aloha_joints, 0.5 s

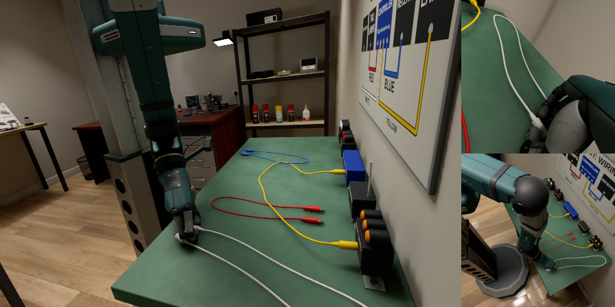R joints 39 87 107 -53 15, 399 -244 -5, 14 8 -99, 63 -77 3, 8, tips 19 31 106, 18 64 108, 6 43 75. Torso joints 936. Base. Camera 716 -506 298, -58 75 -33, 81 57 -12
[0.678, 1.524, 1.861, -0.933, 0.259, 0.08, 0.019, 0.031, 0.106, 0.018, 0.064, 0.108, 0.006, 0.043, 0.075, 0.936, 0.000, 0.000, 0.000]

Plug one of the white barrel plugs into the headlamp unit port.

[0.642, 1.505, 1.833, -0.874, -0.251, 0.09, 0.017, 0.030, 0.107, 0.017, 0.065, 0.109, 0.006, 0.044, 0.075, 0.936, 0.000, 0.000, 0.000]
